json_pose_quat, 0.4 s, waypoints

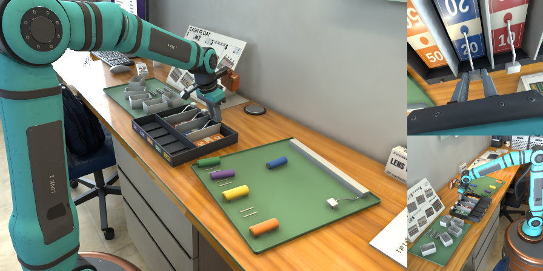R 629 331 58, 27 5 -96, -20 98 0, 26. Camera 198 -577 561, 34 80 -50, 92 -39 0
{"arm": {"position": [0.629, 0.331, 0.058], "rotation": [0.138, -0.101, 0.985, 0.013], "gripper": 0.026}}

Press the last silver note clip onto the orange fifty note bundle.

{"arm": {"position": [0.629, 0.330, 0.063], "rotation": [0.137, -0.101, 0.985, 0.013], "gripper": 0.038}}
